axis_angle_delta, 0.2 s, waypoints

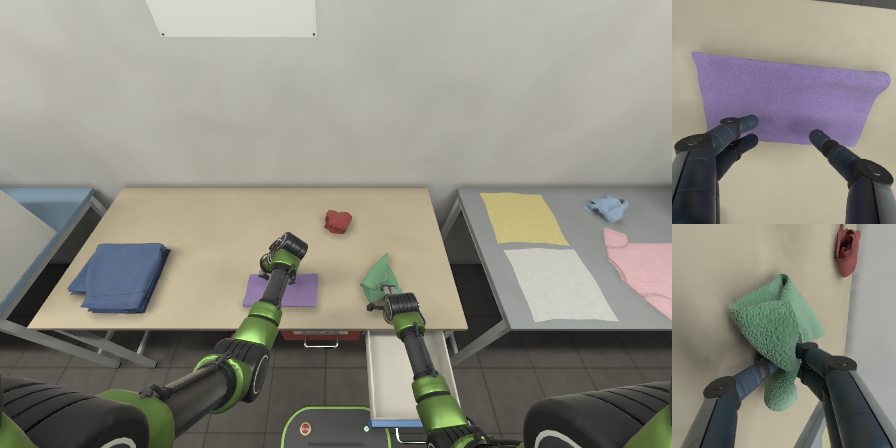R 533 -182 824, 78 1 -62, 62 0 78, 0, tips 0 -9 144, 12 8 146, -12 7 148. L 566 201 864, 6 0 -100, 0 100 0, 55, tips 0 37 146, 12 -36 146, -12 -36 146. Base. Head 0 52. Camera 109 0 1762, 62 0 -78, 0 -100 0

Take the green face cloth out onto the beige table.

right position: -1.2 0.0 -0.8; rotation: 0.17 -0.98 -0.07 0.4; thumb: 0.0 2.8 -1.7; index: 0.0 -2.3 -1.3; middle: 0.0 -2.5 -1.4
left position: 0.0 0.0 0.0; gripper: 5.5; thumb: 0.0 0.0 0.0; index: 0.0 0.0 0.0
base: 0.0 0.0 0.0
head: 0.2 0.0
